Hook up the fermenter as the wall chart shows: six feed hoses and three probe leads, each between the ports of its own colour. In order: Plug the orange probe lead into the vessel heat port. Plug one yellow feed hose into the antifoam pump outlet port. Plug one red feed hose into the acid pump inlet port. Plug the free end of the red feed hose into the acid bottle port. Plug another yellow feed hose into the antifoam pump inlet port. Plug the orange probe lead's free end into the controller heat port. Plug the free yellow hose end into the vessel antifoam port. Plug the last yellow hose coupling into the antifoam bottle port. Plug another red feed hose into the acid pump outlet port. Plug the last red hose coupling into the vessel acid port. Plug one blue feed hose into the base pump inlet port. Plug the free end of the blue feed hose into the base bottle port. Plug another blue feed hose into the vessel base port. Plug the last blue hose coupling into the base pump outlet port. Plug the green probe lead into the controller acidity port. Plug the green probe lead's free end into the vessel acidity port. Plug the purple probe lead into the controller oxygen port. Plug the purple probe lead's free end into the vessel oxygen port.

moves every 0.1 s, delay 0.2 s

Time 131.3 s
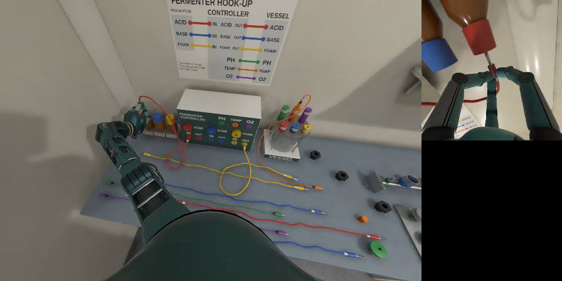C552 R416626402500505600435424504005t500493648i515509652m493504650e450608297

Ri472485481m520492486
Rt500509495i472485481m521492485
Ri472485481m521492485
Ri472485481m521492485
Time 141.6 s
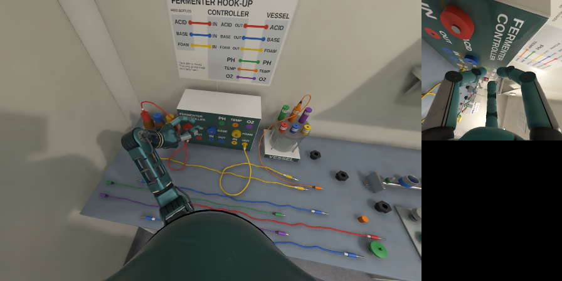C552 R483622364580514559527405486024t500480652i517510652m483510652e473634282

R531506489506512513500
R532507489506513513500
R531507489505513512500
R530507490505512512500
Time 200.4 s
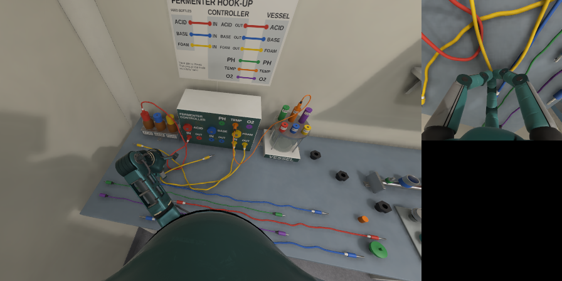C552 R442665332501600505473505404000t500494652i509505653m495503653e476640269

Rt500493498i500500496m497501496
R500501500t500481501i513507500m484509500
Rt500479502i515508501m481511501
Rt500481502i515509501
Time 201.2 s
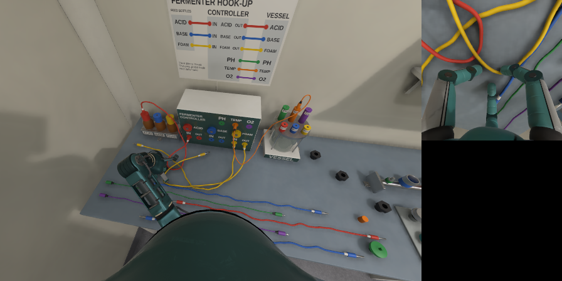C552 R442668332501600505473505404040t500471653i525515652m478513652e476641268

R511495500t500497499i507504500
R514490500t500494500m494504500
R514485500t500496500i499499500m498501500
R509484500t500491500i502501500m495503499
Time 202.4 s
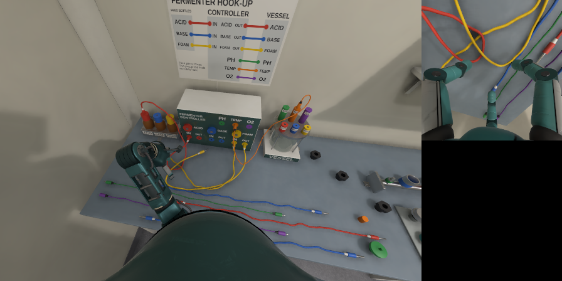C552 R448652332501600505473505404083t500450653i543525652m457525653e475639273

R507481514500503500500t500509500i493496500m507496500
R515476519500505501500t500512500i490494500m510494500
R523474523500506501500t500512500i490494500m510494500
R529476526500506500500t500512500i490494500m511494500
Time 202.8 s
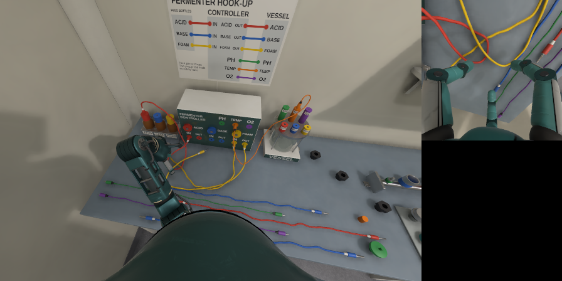C552 R451647336501600505471505405074t500456653i540523652m460523653e474637277

R533480527500506500500t500512500i490494500m511494500
R535486527501506500500t500512500i490494500m511494500
R536493526501505500500t500511500i490494500m511494500
R533505523500505499500t500505500i490494500m505497500
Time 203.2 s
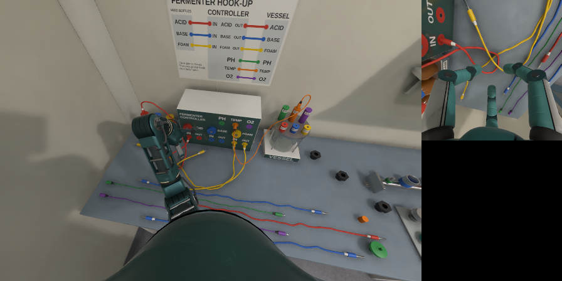C552 R464637347501600505462505408044t500472653i528516653m473515653e475631288

R528517520500505499500t500504500i495497500m505497500
R517530516500504500500i499499499m502499499
R506537512500503500500t500507497i494496496m509495496
R498535507500502500500t500501500i498499500m502499500
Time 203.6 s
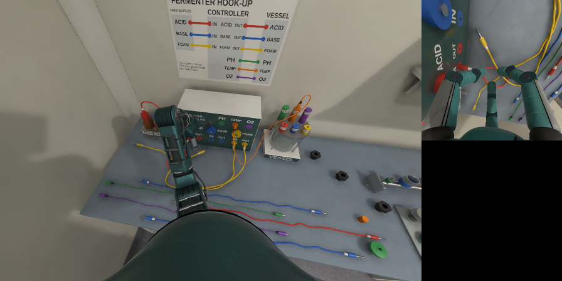C552 R477641357501600504455505411025t500480653i518510653m481511653e482630293

R495529503
R496517501
hold
Rt500499500
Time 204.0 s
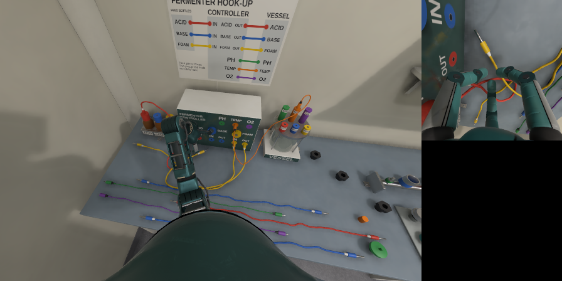C552 R477656360502600503453504412020t500482652i516509652m484509652e485633289

hold
R500501500
R501509501500501500500
R502517502500502500500
R503521502
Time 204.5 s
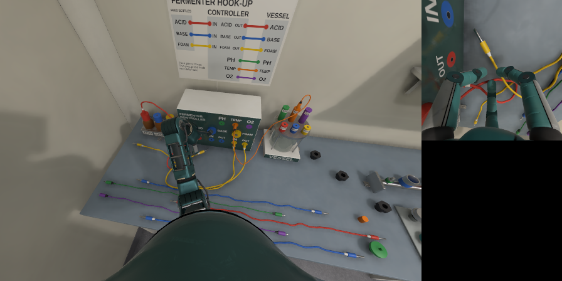C552 R477656360501600504453504412021t500481653i516509652m484509653e485634288

R503520502501501500500
R502516502501501500500
R501513501
R500510500
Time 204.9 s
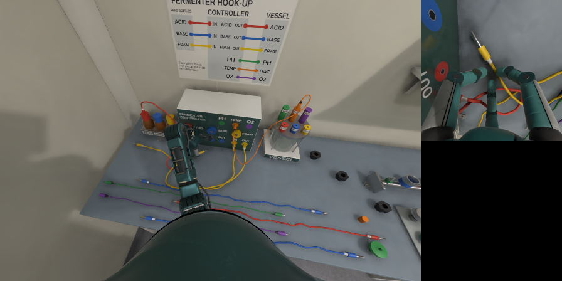C552 R478665361502600504451505413021t500481653i516509652m484509653e486635286

R500508500
R500505500
hold
Rt500505500i497498500m504498500
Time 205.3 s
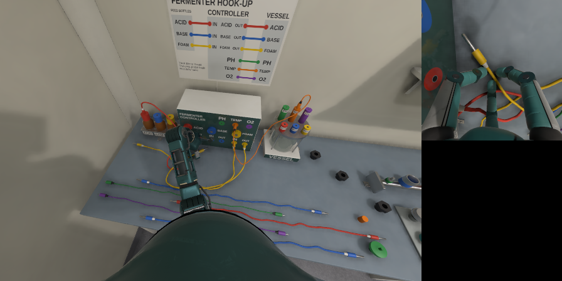C552 R478669361501600505451505413021t500481653i516509652m484509652e486636285

hold
Rt500505500i497498501
Rt500505500i497498501m504498501
Rt500505500i497498501
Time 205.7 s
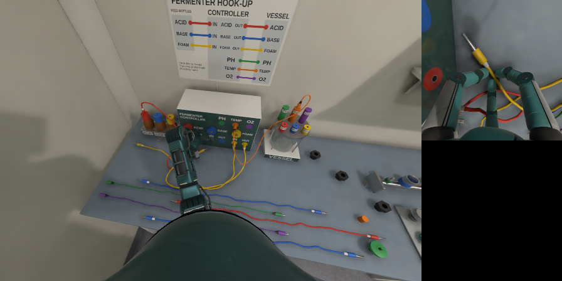C552 R478669361501600505451505413015t500484653i514508652m486508652e486636285

R501504500t500506499i496498500m504498500
Rt500507499i495497499m505497499
Rt500507499i494497499m506497499
Rt500502499i499499499
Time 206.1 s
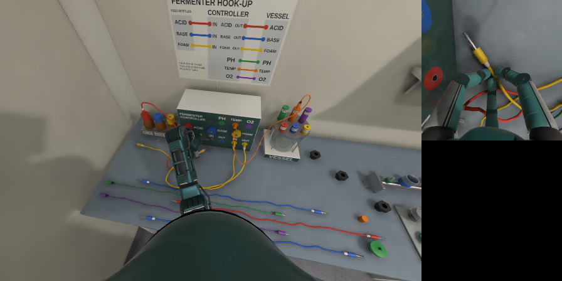C552 R478668362501600505451505413009t500489653i512507653m489507653e486636285

Rm506496499
Rm507496499
hold
Rt500510495i489494494m510494493
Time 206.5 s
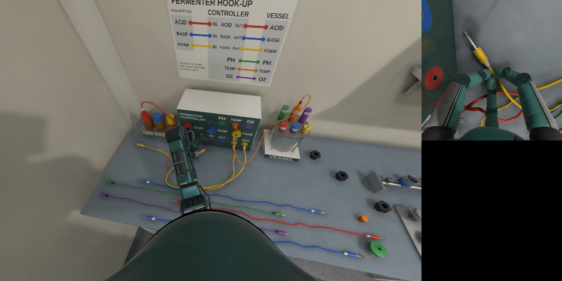C552 R478668362501600505451505413007t500489653i512507653m492505653e486636285

Rt500517491i479488487m519489486
Rt500522486i472484479m526485477
Rm525485479
R501500500t500519488i473485481
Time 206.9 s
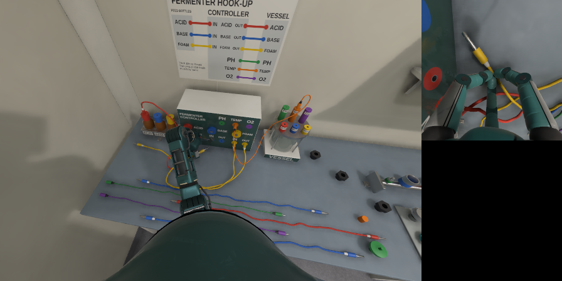C552 R478669361501600505451505413001t500493652i512507652m494503652e486636285

R500492500
R500480501
R500468500
R500471499
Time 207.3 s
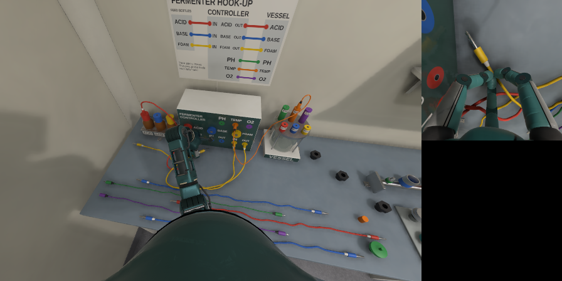C552 R478666361502600504451505413000t500494651i511506652m494503652e486636285

R500485500
hold
hold
hold
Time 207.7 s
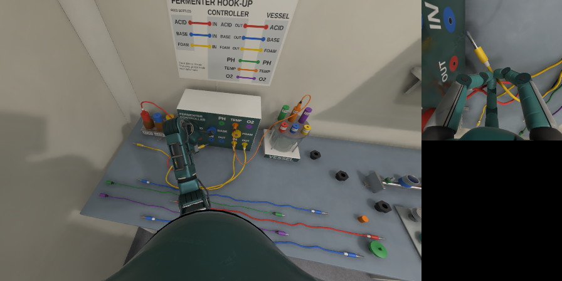C552 R478657361502600505451505413000t500494651i511506652m494503652e485634289

hold
R506493491501501500500
R513487481502503499500
R520484471503504499500
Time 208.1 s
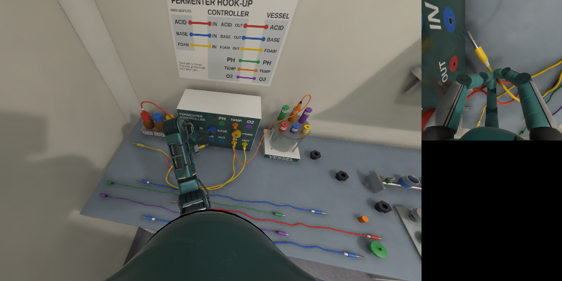C552 R478657361502600505450505413000t500494651i511506652m494503652e485634289

R525483465503504500500
R529486463502503500500
R532489463501503500500
R534492464501504500500
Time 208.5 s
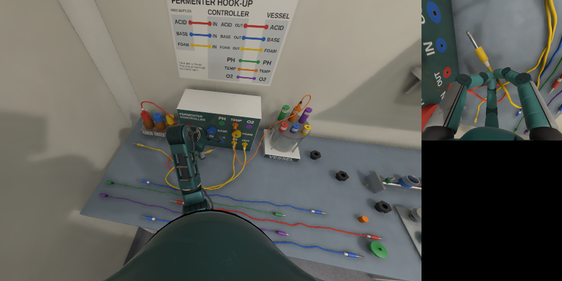C552 R487649348502599510446509417000t500494651i511506652m494503652e488638282

R536494465501504499500
R538496468500505498500
R541497472499506498500
R544499478498507497500
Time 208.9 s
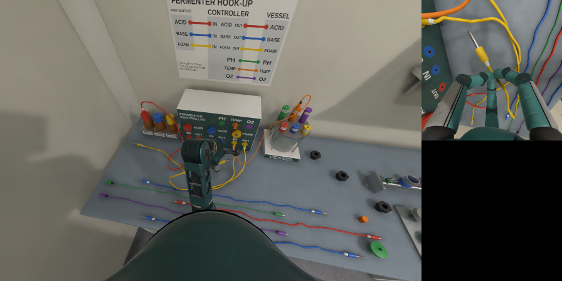C552 R501646334503599512442512420000t500494651i511506652m494503652e495643272

R546501486498509495500
R547503494497510495500
R548504500496510495500
R549504505497511495500
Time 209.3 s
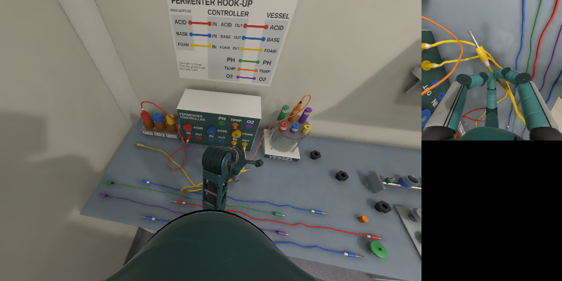C552 R523646324509599509432513428000t500494651i511506652m494503652e501644267

R549504508497511496500
R549504510496510496500
R549504510496510497500
R549504509497510498500
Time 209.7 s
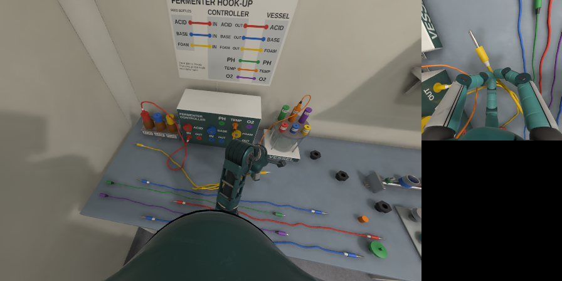C552 R544648325515599502422513439000t500494651i511506652m494503652e507643271

R549504508498509499500
R550505505499508501500
R550506502500508502500
R549509496502507503500
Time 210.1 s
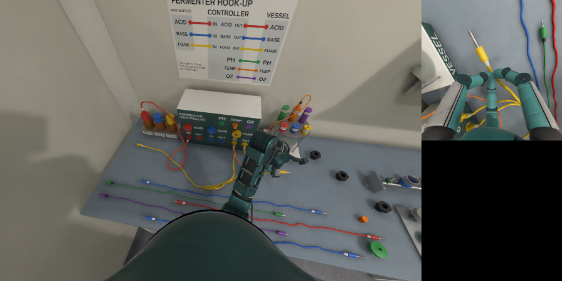C552 R566650328516599494414511450000t500494651i511506652m494503652e517638278

R547513491504506505500
R542519487506504505500
R537525486506503504500
R528526487504503502500
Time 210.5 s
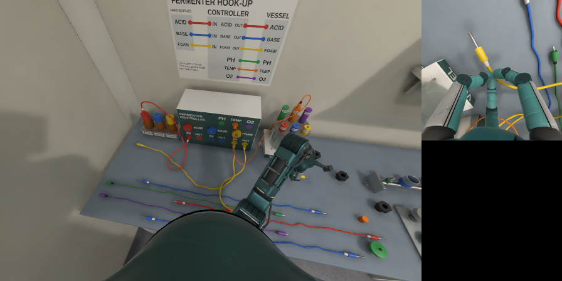C552 R587655326508600496409506459000t500494651i511506652m494503652e528634279

R519522490503502501500
R509517495
R503513499
R500509500
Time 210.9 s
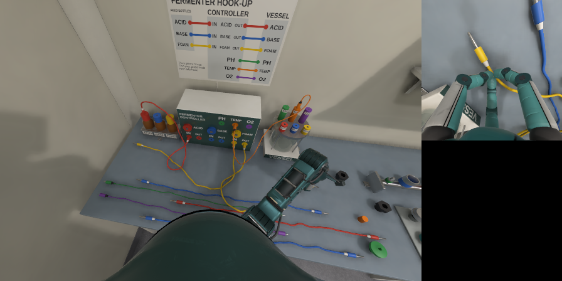C552 R598664321504600501407504462000t500494651i511506652m494503652e533634274

R500506500i474485482m525486480
Rt500511492i481489487m517490486
Rt500497498i494497496m502499496
Rt500488501i504502500m491505500
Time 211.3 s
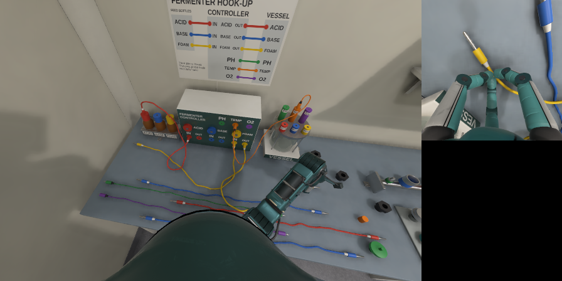C552 R599669321505600501407505462000t500494651i511506652m494503652e533635273

Rt500486502i505503501m489506501
Rt500486503i505503501m489506502
Rt500491502i505503501m494503501
Rt500498501
